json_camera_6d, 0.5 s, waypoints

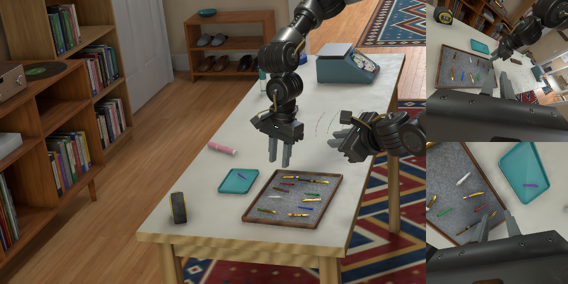R 176 48 1891, -2 89 46, -73 -33 60, 32. L 285 -6 1642, -46 5 89, 57 -75 34, 14. Camera 878, -12 -91 -40
{"right": {"position": [0.176, 0.048, 1.891], "rotation": [-0.682, 0.319, -0.658, -0.731, -0.327, 0.599], "gripper": 0.032}, "left": {"position": [0.285, -0.006, 1.642], "rotation": [-0.682, -0.660, -0.315, 0.570, -0.749, 0.338], "gripper": 0.014}}

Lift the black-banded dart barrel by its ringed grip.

{"right": {"position": [0.224, 0.054, 1.869], "rotation": [-0.974, 0.138, -0.179, -0.221, -0.412, 0.884], "gripper": 0.032}, "left": {"position": [0.286, -0.006, 1.638], "rotation": [-0.315, -0.943, -0.112, 0.829, -0.330, 0.451], "gripper": 0.014}}
